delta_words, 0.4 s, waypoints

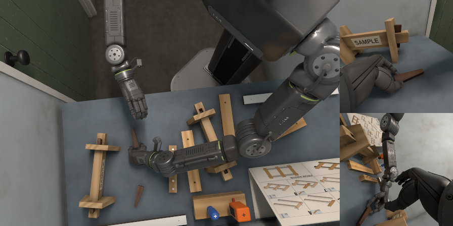R -112 911 143, 1 71 -71, 57 -58 -58, 58, tips 13 4 105, 18 75 106, 4 75 105, -11 75 102, -23 75 92. L -136 1049 22, -18 85 49, 94 1 33, 8, tips 12 -24 104, 13 -52 105, 5 -37 57, -8 -34 51, -17 -33 47. Base. Camera 1062, 0 99 15, 100 0 0

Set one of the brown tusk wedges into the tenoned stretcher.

R near 1 tipaway 0 open 1t500500500i500500500m500500500r500500500l499502499 L right 2 up 26 away 1 tipaway 0 close 8t504470487i506528485m500500497r500500498l500500498 B500500500
